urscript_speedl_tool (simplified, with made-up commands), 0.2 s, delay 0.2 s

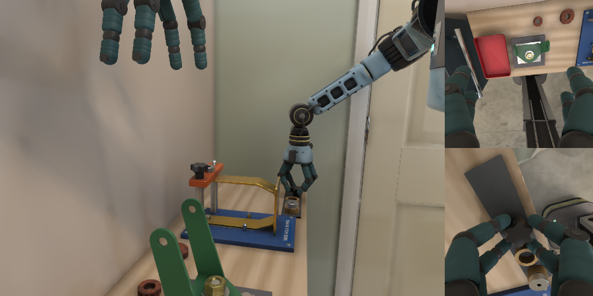R 226 311 932, 0 100 0, 80 0 -60, 20, tips 19 -17 131, 19 19 131, -19 18 131, -19 -18 131. L -69 -29 380, 0 100 0, 36 0 93, 112, tips 19 66 131, 19 -66 131, -19 -66 131, -19 66 131. Base. Camera 349, 0 20 98, 100 -1 0

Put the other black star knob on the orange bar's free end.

right: speedl(in_tool([0.000, 0.000, 0.000, 0.00, 0.00, 0.00]), a=5)
right: rq_move(254)
right: set_thumb([0.000, 0.014, 0.002])
right: set_index([0.000, 0.003, 0.001])
right: set_middle([0.000, -0.015, -0.001])
right: set_ring([0.000, -0.001, 0.001])
left: speedl(in_tool([0.000, 0.000, 0.000, 0.00, 0.00, 0.00]), a=5)
left: rq_move(0)
left: set_thumb([0.000, 0.000, 0.000])
left: set_index([0.000, 0.000, 0.000])
left: set_middle([0.000, 0.000, 0.000])
left: set_ring([0.000, 0.000, 0.000])
set_base([0.000, 0.000, 0.00])
